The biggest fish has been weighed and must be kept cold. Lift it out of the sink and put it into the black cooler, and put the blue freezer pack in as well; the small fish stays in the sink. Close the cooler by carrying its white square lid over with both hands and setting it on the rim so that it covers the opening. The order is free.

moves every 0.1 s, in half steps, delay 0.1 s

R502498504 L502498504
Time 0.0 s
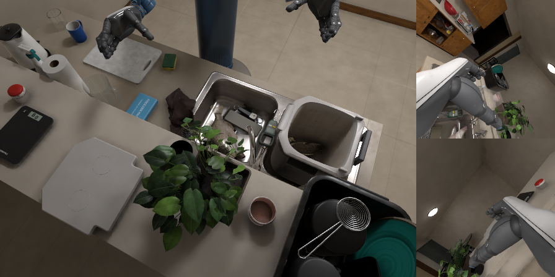C565 R418666419538496408408490462136t521485675i530648677m506649678r482650673l460647646e405713589 L581659434443503418419485556136t521515675i530352677m506351678r482350673l460353646e610730580

R502502504 L502502504
R502514502e498518496 L502514504e500518498
R502530502e498536496 L502532502e500536498
R502546502e504548498 L502548502e500546502
R502550502e512548501 L502550502e497544508
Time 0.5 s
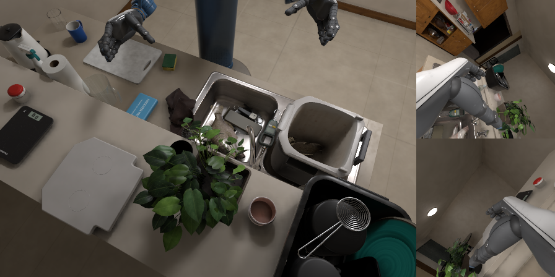C565 R418671419538496408408490462136t521485675i530648677m506649678r482650673l460647646e405716589 L581664434443503418419485556136t521515675i530352677m506351678r482350673l460353646e610734580

R502546504e508546501 L502546504e497542506
R502538504e502544498 L502540504e498542500
R502536504e496542498 L502538504e500542498
R502538504e498542498 L502540502e500542498
R502538504e496542498 L502538502e502542496
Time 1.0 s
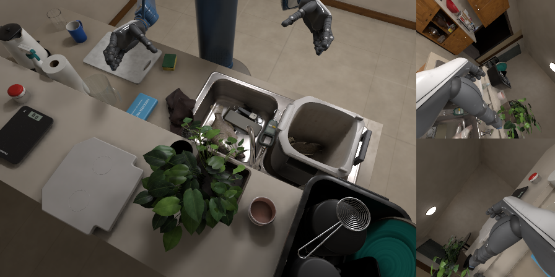C565 R418683419538496408408490462136t521485675i530648677m506649678r482650673l460647646e406728589 L581676434443503418419485556136t521515675i530352677m506351678r482350673l460353646e610745582

R502528502e487538493 L502528504e505540488
Re485524490 L502512504e505526488
hold
hold
hold
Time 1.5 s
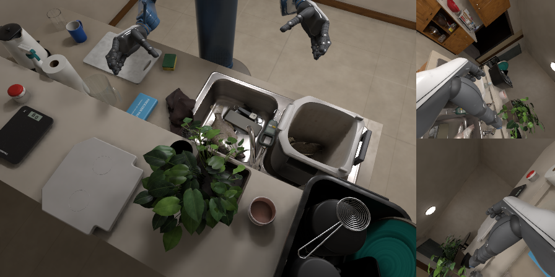C565 R418688419538496408408490462136t521485675i530648677m506649678r482650673l460647646e405735588 L581681434443503418419485556136t521515675i530352677m506351678r482350673l460353646e610753580

hold
L491504493506502499500t500499500r500501500l500501500
L478510482517502496500i500501501m500502500r500502500l500501501
L465514470525504492500t500496501i500503501m500503500r500503500l500501501
L453518463531506489500t500497501i500501500m500501500r500501500l500500501e512478399
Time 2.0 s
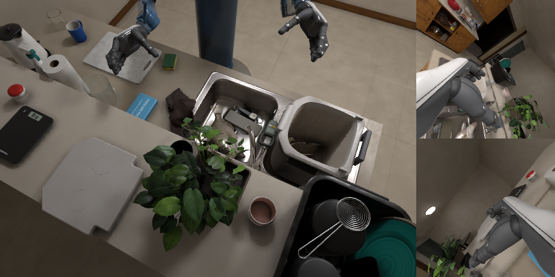C565 R418688419538496408408490462136t521485675i530648677m506649678r482650673l460647646e405735589 L578683431442510419419482556136t521514675i530353677m506352678r482352673l460354646e610752576

L450520459535508489500i500501500r500502500l500502501e540462381
L450520459537508488500t500498501m500502500e541452375
L452520459537508488500i500499499m500501500r500504500l500501501e531446374
L450518459537508488500t500493501i500497499m500501500r500504500l500503502e531436374
L448522459537508488500t499500500i500494498m500501500r500501500l500498499e526430378
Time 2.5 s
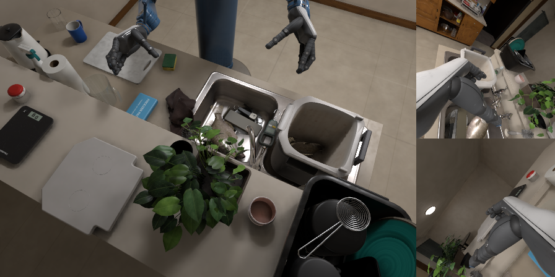C565 R418688419538496408408490462136t521484675i530648677m506649678r482650673l460647646e405735589 L565691420440539430420472553131t522510677i529362680m506354678r482356673l460356647e616744548

L446528458537508488500t500499499i500496498m500505500r500503500l500499500e528422382
L442538458537508490500t500498499m500505500r500504500l500502501e535412389
L442548458537508490500i501498498m500505500r500505500e539402395
L440560460537508492500t500497500i501500498m500505500l501505503e531402407
L438570462537508494500t500492501i500494498m500503500r500501500e519406415
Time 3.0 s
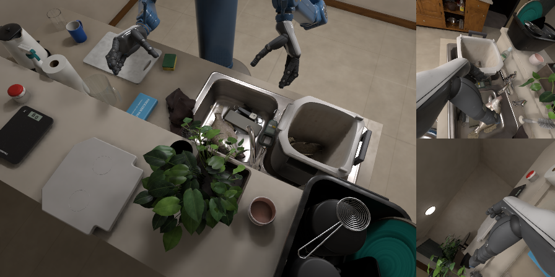C565 R418688419538496408408490463136t521485675i530648677m506649678r482650673l460647646e405735589 L549703409441564451420462546122t521505677i530364681m506360678r482362673l460358649e624724519

L439578468535508495500t500480502i500502500m500505500r500501500e510414425
L440582472531506495500t500499500i500496499m500503500r500503500e501420432
L442586474528506497500t500505499i500501499m500503500r500504500l499501501e490428439
L442586474526504499500t500507498i500503498m500503500r500504500l499502501e463456450
L444588476526504499500t500502499i500505499m500501500e438486462
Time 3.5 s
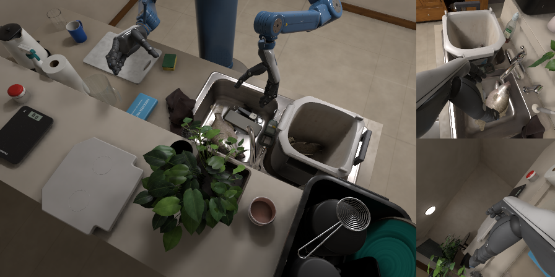C565 R418688419538496408408490463136t521485675i530648677m506649678r482650673l460647646e405735589 L532728401442578476420453537113t521499677i530363678m506367678r482366673l460365652e623701498

L442590478526504497500t500490501i500502501m500504500r500503500l500502501e419500468
L444586476524504498500t500498500i500502500m500502500r500502500l501500500e414500471
L446582479522502498500i500504500m500503500r500502500l500502501e414498473
L457566486516502498500t500503499i500503499m500501500e430496479
L469542491510502499500t500498500e454488481
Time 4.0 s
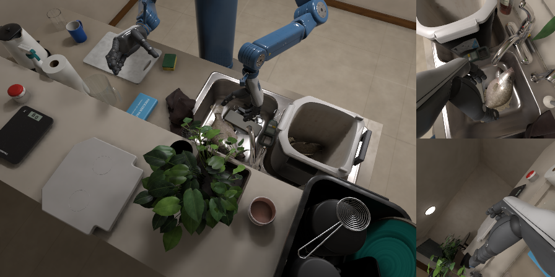C565 R418688419538496408408490462136t521484675i530648677m506649678r482650673l460647646e405735589 L519749396443582495420447528106t521497677i530368678m506370678r482369672l461367653e607700492

L486518497t500500501i500502500e479488488
Lt500501500
Lt500501500i500501500
L500498504
hold
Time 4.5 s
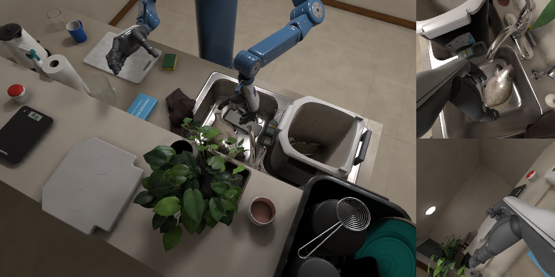C565 R418688419538496408408490462136t521484675i530648677m506649678r482650673l460647646e405735589 L517753395444583498420446528105t521497677i530371678m506370678r482369672l460368653e602699489

hold
L500498504
hold
L502496504
hold
hold
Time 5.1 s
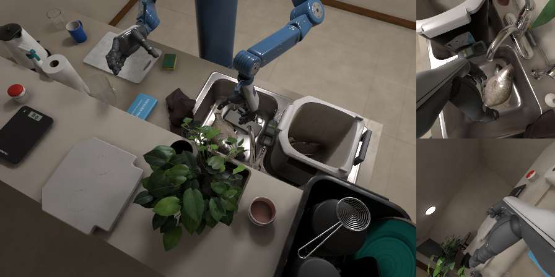C565 R418688419538496408408490462136t521484675i530648677m506649678r482650673l460647646e405735589 L516753395443582497420446528105t521497677i530370678m506370678r482369672l460368653e602699490

hold
L506520497502500502500t500499500i500502500r500501500
L513546493501502506500t500495500i500504500m500502500r500503500l501502501
L517568490501504510500t500498500i500502500r500502500
L520572486501504512500t500496500i500504500m500502500r500503500l500502501
L521578486503504510500t500499500i500501500e495518512
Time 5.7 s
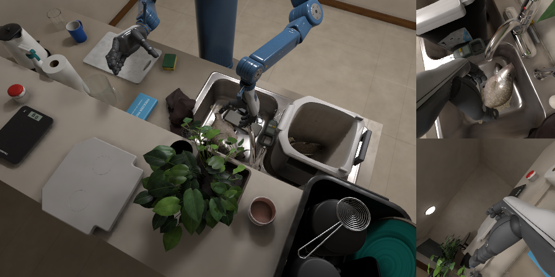C565 R418688419538496408408490462136t521485675i530648677m506649678r482650673l460647646e405735589 L518761393440580499423443528100t521494677i530373678m506372678r482372672l461371654e602702491

L521576486501504510500t500498500i500502500r500502500l500501500
L519574488501502510500t500494500i500504500m500503500l500501500
L517570492499500508500t500499500i500500501r500501500e490508503
L513562495500500504500i500499500e494494495
L508552497498500502500l500501501e495488489
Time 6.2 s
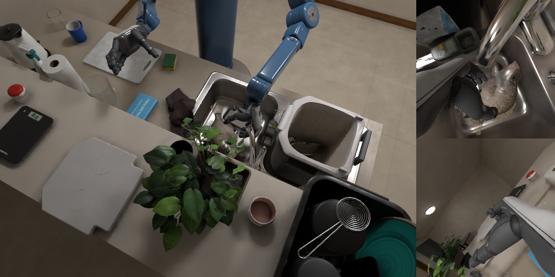C565 R418688419538496408408490462136t521485675i530648677m506649678r482650673l460647646e405735589 L521781390433574504430435529092t522489677i530377678m506375678r483374672l461372654e600707494

L506544499e493486489
L504538500t500501500l501500500e491484489
L504534502l500499500e487484487
R502498504 L502530504500500500500l500499500e487486487
L500526504l497496499e488494495
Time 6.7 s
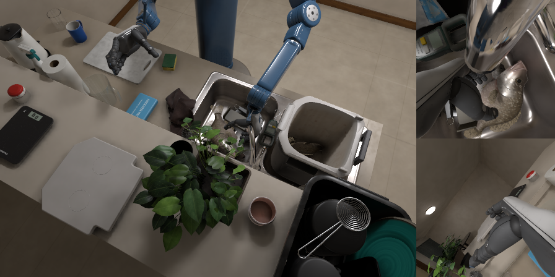C565 R418688419538496408408490462136t521484675i530648677m506649678r482650673l460647646e405735589 L523792389432573504431434530095t521491677i530376678m506375678r483374672l463375656e600703491

Ll494494498
L504508504l493492498
Ll493491498
Ll493491498
Ll492491497
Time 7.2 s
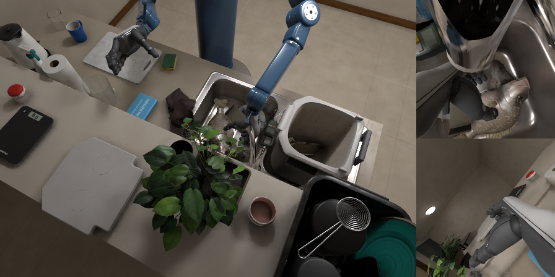C565 R418688419538496408408490462136t521485675i530648677m506649678r482650673l460647646e405735589 L522795389433574505430435530095t521492677i530376678m506375678r483374672l464377656e598701490

Ll492490497
Ll492492498
hold
Ll492491497
L505508509r500501500l491489496
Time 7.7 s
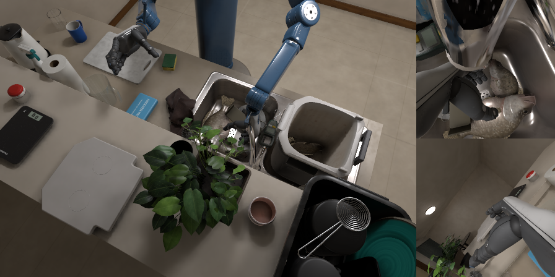C565 R418688419538496408408490462136t521484675i530648677m506649678r482650673l460647646e405735589 L522795388433574505430435530095t521492677i530376678m506375678r483374672l463376656e598701490

L499508514497500508500l491488496
L492510517497502514500t500499500m500501500l496494498
L490512519496504516500i500501500l495494498
L486516519498504516500r500501500l497500500
L482516520498502518500l495500500
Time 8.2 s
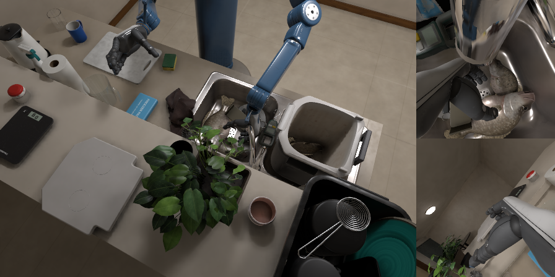C565 R418688420538496408408490462136t521484675i530648677m506649678r482650673l460647646e405735589 L521794390431572506433433532094t521491677i530376678m506376678r483375672l464372654e600702491

L478516522498502520500i500501500l495501501
L480510522498502518500t500496500i500503500m500501500l496500500
L484498517498504516500t500492500i500505500m500502500r500501500l499501500
L482502518499504514500t500488500i500507501m500504500
L480504518501504514500t500502500i500499500m500502500r500502500
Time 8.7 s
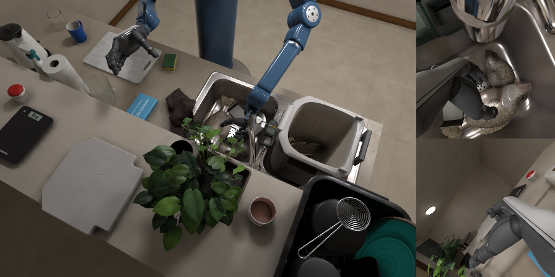C565 R418688419538496408408490462136t521484675i530648677m506649678r482650673l460647646e405735589 L516795394425565509441427535088t521487677i530380678m506377678r483376672l461375655e601706494

L474504518501504514500
L474506518501504512500t500506500i500497500r499502500l499500500
L476502518501506510500
L478498518501506508500t500499500i500501500m500501500r500502500l499502500
L478496518501506506500t500495500i500505500m500502500r500501500l500505500e489494493
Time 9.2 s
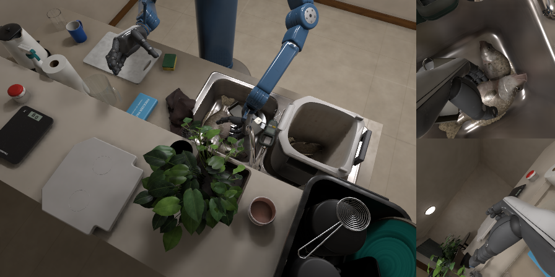C565 R418688419538496408408490462136t521485675i530648677m506649678r482650673l460647646e405735589 L509796397420558513449422536090t521488677i530378678m506377678r482379672l461375655e600709496

L474496520501508506500t500489500i500509500m500504500e487488489
L474496518502508504500t501483499i500512500m500506500r500502500e485488488
L472496519502508504500t501490499i500510500m500505499e483492490
L468496519503506506500t500509500i500504500m499504500l500498500e481494492
L470494517503506508500t499512501i500506500m499503500r500502500l500499500e481494492
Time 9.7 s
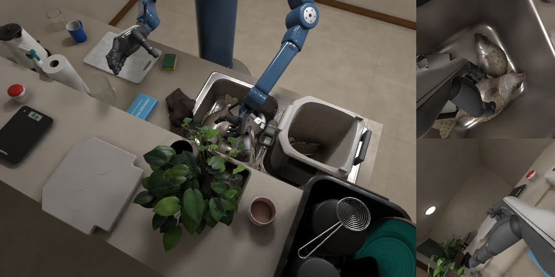C565 R418688419538496408408490462136t521484675i530648677m506649678r482650673l460647646e405735589 L504797401419555519454420539072t522473676i530379678m506381678r482380673l461380655e599707494

L472494517503506508500t499509500m499503500r500501500e481494492
L470496517503506508500t500496500i500502500m500501500r500502500l500501500e477496494
L470496517503506508500t500489499i500504500m500501500r500503500
L477496514503506508500t501483499i500508500m500502500l500501500
Lt500505500i500507500m500501500r500500501l500502500
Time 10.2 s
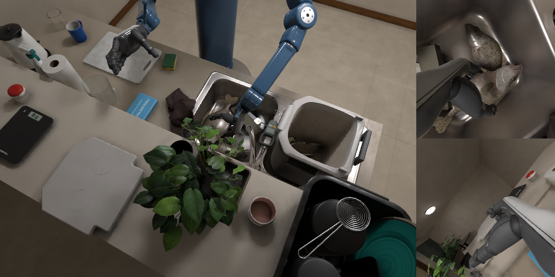C565 R418688419538496408408490462136t521485675i530648677m506649678r482650673l460647646e405735589 L498796404417551524460417539078t522479677i530377678m506382678r482383673l461378655e597706493

L489496509i500508500m500501500r500499500l500502500
Li500509500l499502500
Li500510500
Li500511500l499501501
Li500511500l500501501
